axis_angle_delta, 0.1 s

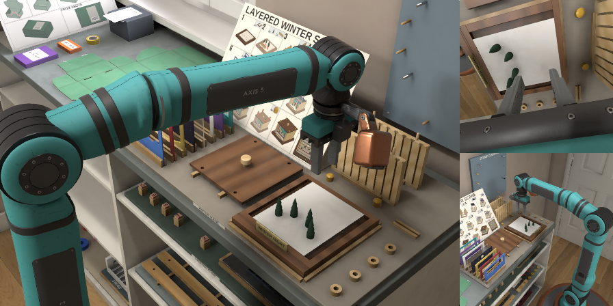R 626 56 153, 0 -1 -100, 96 29 0, 40. Base. Camera 61 -754 875, 33 74 -58, 91 -40 -1

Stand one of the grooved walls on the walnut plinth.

position: 6.4 2.0 1.5; rotation: 0.91 -0.41 0.01 0.3
base: 0.0 0.0 0.0
